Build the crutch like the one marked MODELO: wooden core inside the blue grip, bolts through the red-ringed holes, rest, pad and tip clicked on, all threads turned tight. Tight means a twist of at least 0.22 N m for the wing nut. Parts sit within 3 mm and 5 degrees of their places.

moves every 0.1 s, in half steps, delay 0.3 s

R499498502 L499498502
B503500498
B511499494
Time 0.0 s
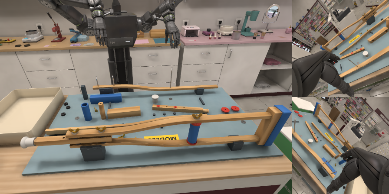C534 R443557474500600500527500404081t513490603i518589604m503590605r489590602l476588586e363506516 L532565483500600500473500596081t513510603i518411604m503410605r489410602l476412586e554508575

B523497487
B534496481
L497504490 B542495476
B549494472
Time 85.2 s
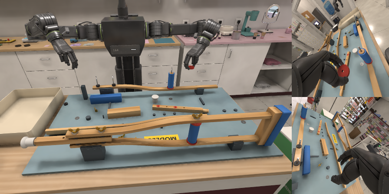C534 R413571426500600500576500435042t513512605i520566605m506567605r492534555l482533550e344548491 L555584449501600499583499556032t513483604i520439605m505438605r491465547l482465543e592553531

L442500530501522503500
L469500516
hold
hold
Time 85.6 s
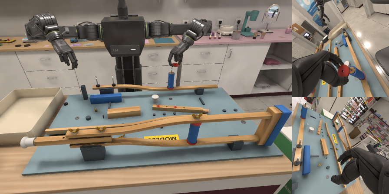C534 R412571426500600500576500435042t513512605i520566605m506567605r492534555l482533550e344548491 L538584457501600499593500537032t513483604i520439605m505438605r491465547l482465543e592553530

hold
hold
hold
hold
L501498503
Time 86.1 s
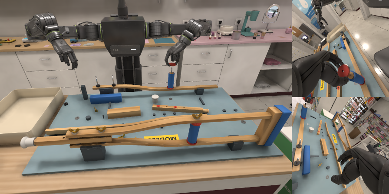C534 R412571426500600500576500435042t513512605i520566605m506567605r492534555l482533550e343548491 L535584459500600500594500533032t513483604i520439605m505438605r491465547l482465543e592553529

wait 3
L500510500
L498518499
L498520499
L498516499
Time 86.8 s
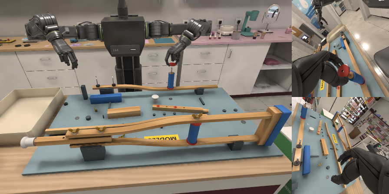C534 R412571426500600500576500435042t513512605i520566605m506567605r492534555l482533550e343548491 L535584459500600500594500533032t513483604i520439605m505438605r491465547l482465543e592553529

L499512502
L499512502
L499518502
L499528502
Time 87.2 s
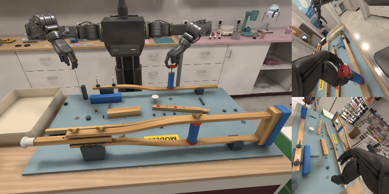C534 R412571426500600500576500435042t513512605i520566605m506567605r492534555l482533550e343548491 L535587458500600500594500533032t513483604i520439605m505438605r491465547l482465543e592553529

L501532503
L501532503
L501526503
L499518502
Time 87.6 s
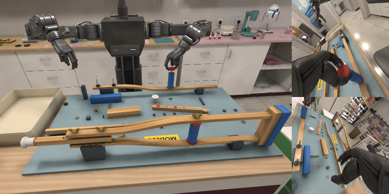C534 R412571426500600500576500435042t513512605i520566605m506567605r492534555l482533550e343548491 L535591458500600500594500533032t513483604i520439605m505438605r491465547l482465543e592554529

L499510502
hold
hold
hold
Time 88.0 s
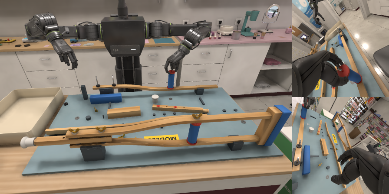C534 R412571426500600500576500435042t513512605i520566605m506567605r492534555l482533550e343548491 L535595458500600500594500533032t513483604i521439605m505438605r491465547l482465543e592555529

Lt500494499i499503499m500502499
Lt500499500i500500501m500501500
Lt500501500i500499500m500499500
Lt500502500i500499500m500498500
Lt500502500i500498500m500498500
Lt500503500i500497500m500497500
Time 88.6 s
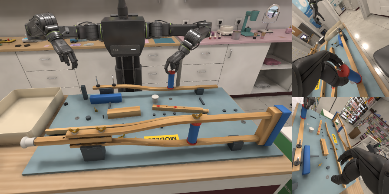C534 R412571426500600500576500435042t513512605i520566605m506567605r492534555l482533550e343548491 L535596458500600500594500533034t513484604i520438606m505437605r491465547l482465543e592555529

L499500504t500505500i500494500m500495500r500500502l500501502
Lt500505500r500501503l501502503
Lm500497500r500501506l501502505
Ll500500503
Ll500500503
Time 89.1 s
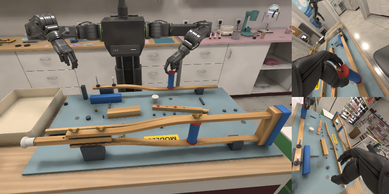C534 R412571426500600500576500435042t513512605i520566605m506567605r492534555l482533550e343548491 L535596458500600500594500533041t512488604i521434605m505434605r491465547l481465543e592555529

Lr500500502
L499494502i499500500l501501502
L499486502r500500502
L499474502
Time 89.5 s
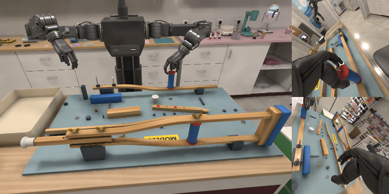C534 R412571426500600500576500435042t513512605i520566605m506567605r492534555l482533550e343548491 L535596458500600500594500533047t512491604i521431605m505431605r491466553l482467548e592555529

L499458502
L499448502
L499442502
L499452502
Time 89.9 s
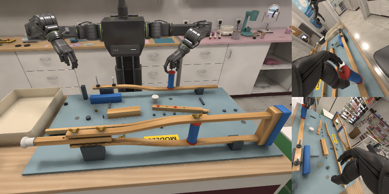C534 R412571426500600500576500435042t513512605i520566605m506567605r492534555l482533550e343548491 L535593458500600500594500533048t512491604i520431605m505431605r491466555l482468550e592554529

hold
hold
hold
hold
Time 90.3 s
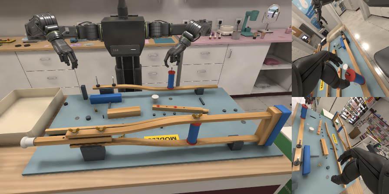C534 R412571426500600500576500435042t513512605i520566605m506567605r492534555l482533550e343548491 L535585458500600500594500533048t512491604i520431605m505431605r491466555l482468550e592553528

R499496502 L501496503
R499488502e501488498 L499488502e499486497
R499474502e501474498 L499474502e499472497
R499458502e501458498 L499458502e499454497
R499444504e501448498 L499444504e499446497
R499432504e503440497 L499432504e499440496
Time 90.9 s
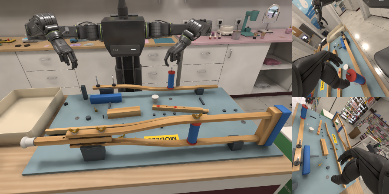C534 R412571426500600500576500435042t513512605i520566605m506567605r492534555l482533550e344548491 L535583458500600500594500533048t512491604i520431605m505431605r491466555l482468550e592552528

R501432503e503440497 L499432504e499442496
R501442503e503446497 L499442502e499446496
R499452502e501452496 L501450503e499452496
R499448502e501450498 L501448503e499450496
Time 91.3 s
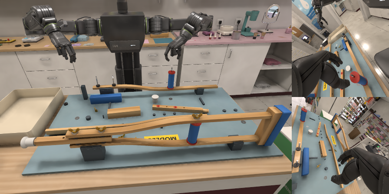C534 R412562426500600500576500435042t513512605i520566605m506567605r492534555l482533550e344540491 L535575458500600500594500533048t512491604i520431605m505431605r491466555l482468550e592544528

R499444502e501446498 L499446502e499446497
R499444504e501444498 L499444502e499442497
R499444504e501444498 L499444502e499442497
R499442504e501444498 L499442502e499442497
